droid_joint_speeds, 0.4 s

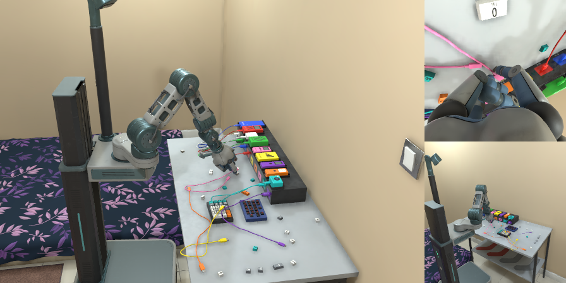R joints 58 -85 36 127 -2 -15 -3, 534 69 39, 46 27 -85, 73 42 53, 0, tips 0 21 128, 14 0 161, 0 -19 95, -15 0 161. Torso joints 582. Base. Camera 322 -1707 1115, 6 89 -46, 100 -6 2

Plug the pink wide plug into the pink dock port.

[0.16, -0.21, -0.69, 0.42, 0.06, 0.16, 0.09, 1.00, 0.000, 0.000, 0.000, 0.000, 0.000, 0.000, 0.000, 0.000, 0.000, 0.000, 0.000, 0.000, 0.000, 0.000, 0.000, 0.000]
